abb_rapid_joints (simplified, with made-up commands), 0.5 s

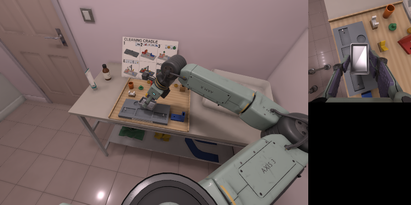R joints 52 91 -82 121 -82 71 -8, 656 165 95, 10 42 -90, 97 -23 0, 49. Torso joints 551. Camera 232 21 572, 65 18 -74, 26 -96 0
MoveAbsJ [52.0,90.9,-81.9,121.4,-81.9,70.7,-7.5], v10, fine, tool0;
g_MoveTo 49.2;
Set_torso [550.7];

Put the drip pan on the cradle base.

MoveAbsJ [50.9,87.1,-84.1,121.2,-78.9,72.7,-24.5], v100, fine, tool0;
g_MoveTo 44.4;
